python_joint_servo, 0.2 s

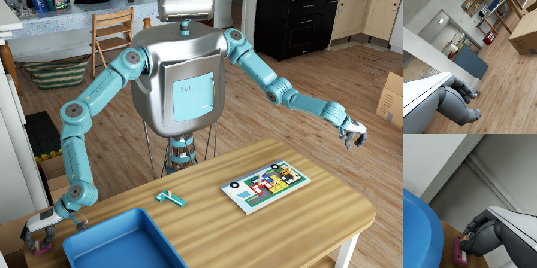R joints 56 65 -71 56 29 -79 114, 402 -736 831, -8 -32 -95, -24 -92 33, 13, tips 16 32 124, 21 60 126, 4 59 125. L joints 60 15 -16 50 -25 -89 66, 634 449 895, -6 22 -97, -33 -92 -19, 25, tips 15 -27 124, 22 -67 125, 4 -67 126. Torso joints 301. Base. Camera 1288 -710 1706, -71 46 -54, 54 84 0
right.servo_j([0.972, 1.127, -1.243, 0.980, 0.508, -1.381, 1.981])
right.gripper.move(0.013)
right.move_thumb(0.016, 0.032, 0.124)
right.move_index(0.021, 0.060, 0.126)
right.move_middle(0.004, 0.059, 0.125)
left.servo_j([1.052, 0.269, -0.279, 0.872, -0.435, -1.559, 1.154])
left.gripper.move(0.025)
left.move_thumb(0.015, -0.027, 0.124)
left.move_index(0.022, -0.067, 0.125)
left.move_middle(0.004, -0.067, 0.126)
torso.move(0.301)
base.move(0.000, 0.000, 0.000)

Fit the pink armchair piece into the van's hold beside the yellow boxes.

right.servo_j([0.971, 1.125, -1.243, 0.976, 0.507, -1.378, 1.981])
right.gripper.move(0.004)
right.move_thumb(0.016, 0.036, 0.124)
right.move_index(0.021, 0.054, 0.126)
right.move_middle(0.004, 0.054, 0.125)
left.move_index(0.021, -0.066, 0.125)
left.move_middle(0.004, -0.066, 0.126)
